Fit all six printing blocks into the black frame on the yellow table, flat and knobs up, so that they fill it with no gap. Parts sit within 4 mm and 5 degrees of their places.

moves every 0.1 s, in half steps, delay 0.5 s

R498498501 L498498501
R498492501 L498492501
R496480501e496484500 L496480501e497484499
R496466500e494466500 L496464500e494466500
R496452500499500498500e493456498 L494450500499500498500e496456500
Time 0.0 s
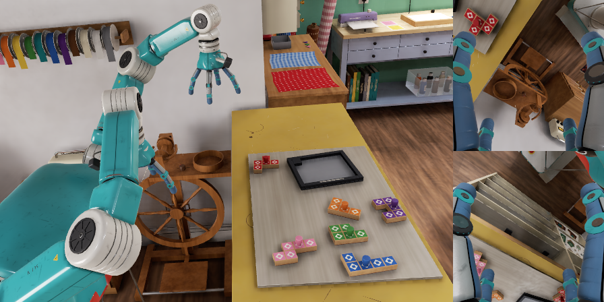C531 R439628431499600500518500598126t500427623i572500623m500572623r428500623e437608368 L481608525499600500484500401126t500573623i573500623m500427623r427500623e421589545

R497444499e490452502 L496444500e500454496
R498446501e491454504 L498448501e502456493
R498454501e494458500 L500454500e500458496
R498458501e496462500 L500458500e499460498
R500460500e496462500 L500458500e500460500
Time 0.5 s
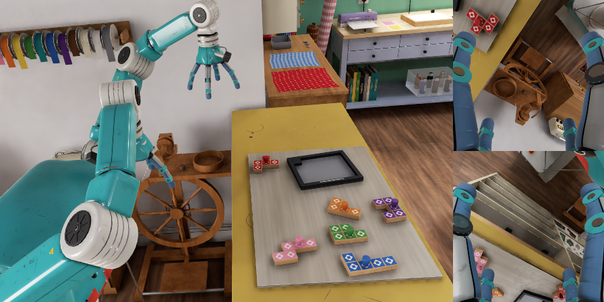C531 R439623431499600500518500598126t500427623i572500623m500572623r428500623e437604368 L481603525500600500484500401126t500573623i573500623m500427623r427500623e421586544

R500458500e496460500 L500456500e500460500
R500456500e496458500 L498456501e501458497
R498458501e496460500 L498458501e499460498
R498460501e497462499 L500460500e500460500
R500470500e500466496 L500470500e500462504
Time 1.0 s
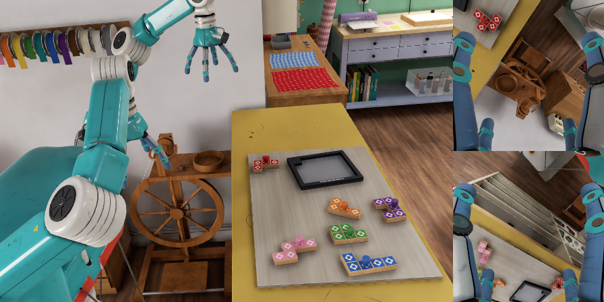C531 R439609431500600500517500598126t500427623i572500623m500572623r428500623e434590369 L481589525500600500484500401126t500573623i573500623m500427623r427500623e421572543

R500484500501500502500e502480495 L499484498e498476507
hold
L500498500501500502500
hold
hold
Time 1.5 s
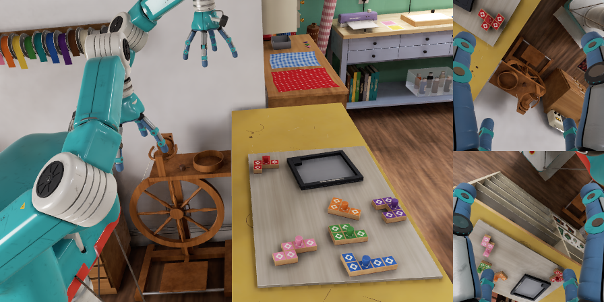C531 R439599431500600500518500598126t500427623i572500623m500572623r428500623e433580368 L481579525500600500484500401126t500573623i573500623m500427623r427500623e421561543

hold
R498496501 B502500495
B507500483
L500498500 B514499466
L503498497 B519499451
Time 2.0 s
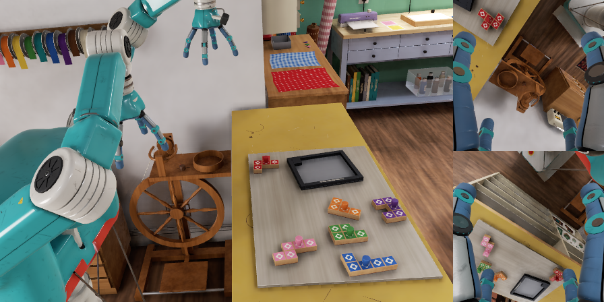C531 R439599431499600500518500598126t500427623i572500623m500572623r428500623e433579368 L482579524499600500484500401126t500573623i573500623m500427623r427500623e421560543

B524498440
R501498497 B527497434
L499498498 B529494434
B529493440
B529491451
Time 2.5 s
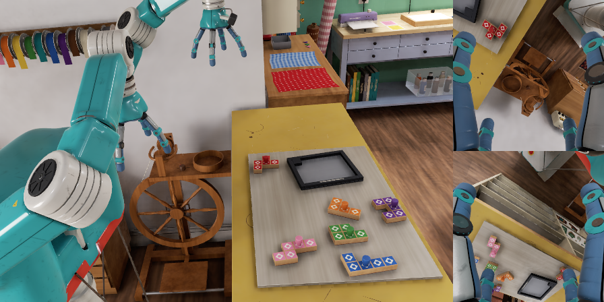C531 R444599424499600500526500597126t500427623i572500623m500572623r428500623e433579362 L494579514499600500476500403126t500573623i573500623m500427623r427500623e435560537

B525489464
L498496505 B520487477
L496496506 B515486490
R496496506 L494496507 B510484504
hold
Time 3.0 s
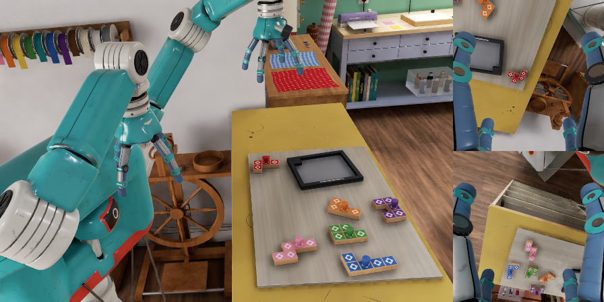C531 R453599400499600501552500585126t500427623i572500623m500572623r428500623e425579344 L527579472499600501449500414126t500573623i573500623m500427623r427500623e477560512

hold
hold
hold
hold
hold
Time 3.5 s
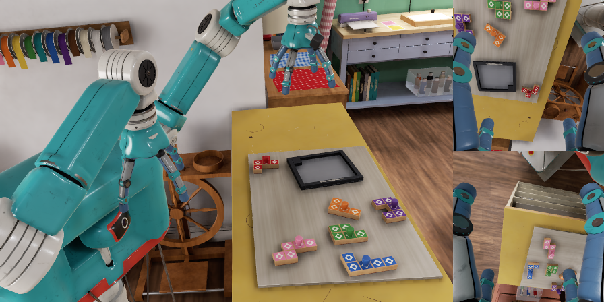C531 R457599393499600501559500581126t500427623i572500623m500572623r428500623e423579339 L535579459499600501443500418126t500573623i573500623m500427623r427500623e488560502

hold
hold
hold
L499510498500492500500t500495500i495500500m500505500r505500500 B500500500
L497524493500480500500t500488500i488500500m500512500r512500500e512516515
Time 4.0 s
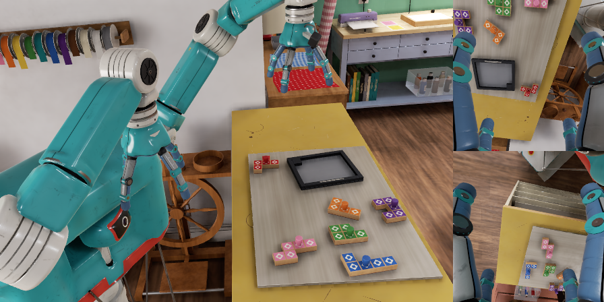C531 R457599394499600501558500582126t500427623i572500623m500572623r428500623e425579339 L534579461499600501444500417126t500573623i573500623m500427623r427500623e487560504

L493542488500466500500t500488500i488500500m500512500r512500500e519528523
L497560482500454500500t500491500i489500500m500511500r511500500e516528524
L498576477500442500500t500494500i489500500m500511500r511500500e516528524
L494584472500434500500t500495500i489500500m500511500r511500500e517528521
L494588472499430498500t500495500i489500500m500511500r511500500e515524516
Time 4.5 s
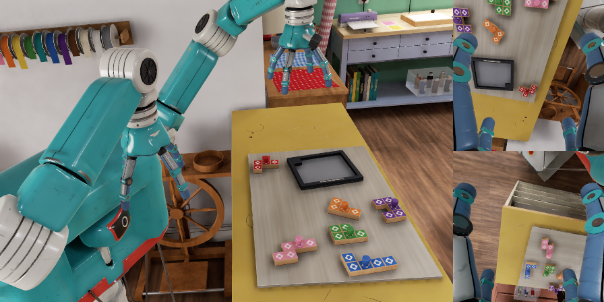C531 R456599394499600501557500582126t500427623i572500623m500572623r428500623e424579340 L533582461499600501449500414120t500567624i567500624m500433624r433500624e488561505

L494590472499430498500t500494500i489500500m500511500r511500500e517526511
L496590472498430501500t500493500i489500500m500511500r511500500
L496588474498430501500t500492500i488500500m500512500r512500500
L494588474500430500500t500491500i488500500m500512500r512500500e520522497
L494588472500430500500t500491500i488500500m500512500r512500500e523522493
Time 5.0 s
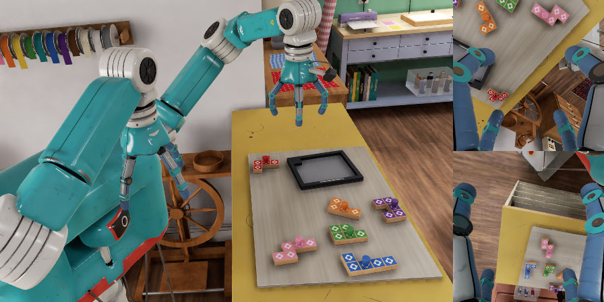C531 R456599394499600501557500582126t500427623i572500623m500572623r428500623e425579340 L533603454500600501501501400090t500555624i549500623m500451623r451500623e492568510

L496590472497430499500t500489500i487500500m500513500r513500500e524524491
L494590472499430498500t500488500i492500500m500508500r508500500e522520485
L494590472500430500500t500487499i494500499m500506499r506500499
L496588472498430501500t500487499i496500499m500504499r504500499e526520473
L494590472498430501500t500494498i489500496m500511496r511500496e527522470
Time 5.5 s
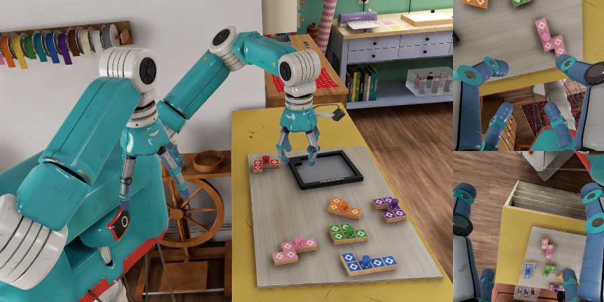C531 R456599394499600501557500582126t500427623i572500623m500572623r428500623e425579340 L532625447499600501555501417064t500544624i534500624m500466624r466500624e496573510

L494586474500434500500t500498500i498500500m500502500r502500500
L495572476499442498500t500497499i496500499m500504499r504500499
L495558481499452498500t500489496i488500494m500512494r512500494e521524477
L496536491500470500500t500500501i500500501m500500501r500500501
L499518496500484500500t500496499i494500498m500506498r506500498
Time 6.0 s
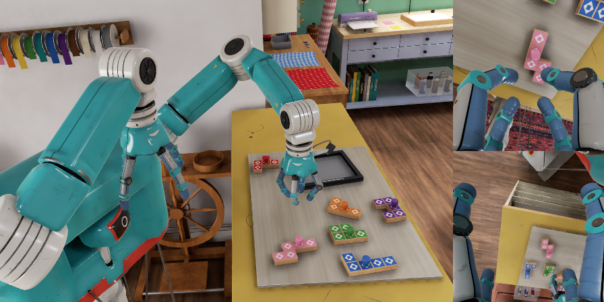C531 R457599394499600501557500582126t500427623i572500623m500572623r428500623e425579339 L531653439499600500596501473032t500524623i521500622m500479622r479500622e504580503

L499504498t500504503i509500504m500491504r491500504
hold
L497496503498500501500
L499496503t500501500
hold
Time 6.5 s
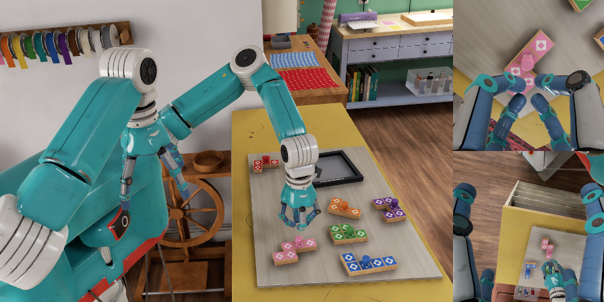C531 R457599394499600501557500582126t500427623i572500623m500572623r428500623e425579339 L530667434500600500600500510021t500520622i514500621m500486621r486500621e509584497

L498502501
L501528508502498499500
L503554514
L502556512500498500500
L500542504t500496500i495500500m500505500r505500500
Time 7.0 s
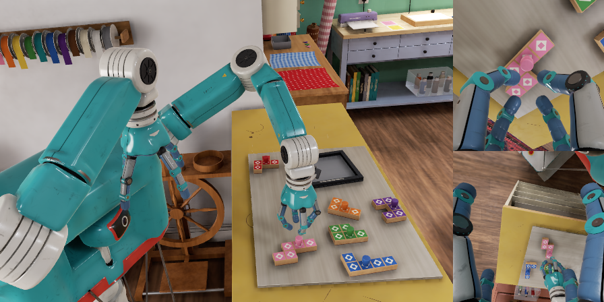C531 R457599394499600501557500582126t500427623i572500623m500572623r428500623e425579339 L530667434500600500599500510029t500522623i521500623m500479623r479500623e509584497

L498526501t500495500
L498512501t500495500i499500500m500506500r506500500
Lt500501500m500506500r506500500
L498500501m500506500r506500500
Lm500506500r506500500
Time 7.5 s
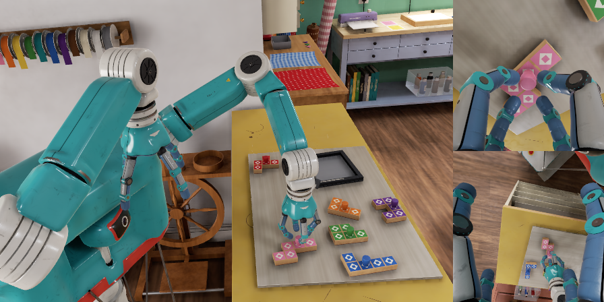C531 R457599394499600501558500582126t500427623i572500623m500572623r428500623e425579339 L531677436500600500599500512030t500522623i522500623m500478623r478500623e511587496

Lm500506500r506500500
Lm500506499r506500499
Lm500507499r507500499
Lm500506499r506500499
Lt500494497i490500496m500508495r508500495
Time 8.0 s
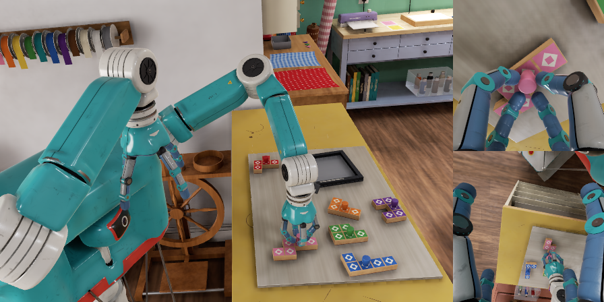C531 R457599394499600501558500582126t500427623i572500623m500572623r428500623e425579339 L531680436500600500599500512019t500520623i521500624m500487624r487500624e512589495

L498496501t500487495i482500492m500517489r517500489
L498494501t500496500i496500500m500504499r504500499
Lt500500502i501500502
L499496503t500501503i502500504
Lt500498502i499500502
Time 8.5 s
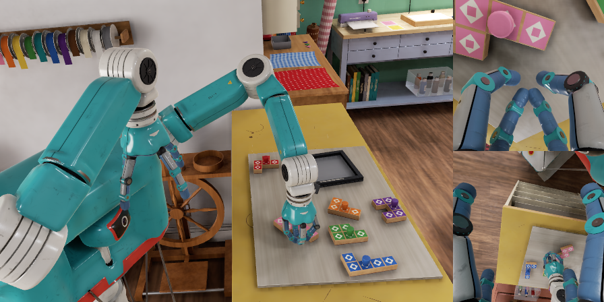C531 R457599394499600501558500582126t500427623i572500623m500572623r428500623e425579339 L531680436500600500599500512014t500520623i520500623m500493624r493500624e512589495

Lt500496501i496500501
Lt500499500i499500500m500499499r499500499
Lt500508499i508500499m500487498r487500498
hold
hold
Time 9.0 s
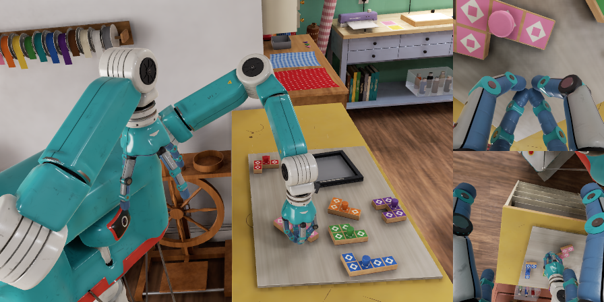C531 R457599394499600501558500582126t500427623i572500623m500572623r428500623e425579339 L531680436500600500599500512006t500513623i513500623m500493625r493500625e512589495

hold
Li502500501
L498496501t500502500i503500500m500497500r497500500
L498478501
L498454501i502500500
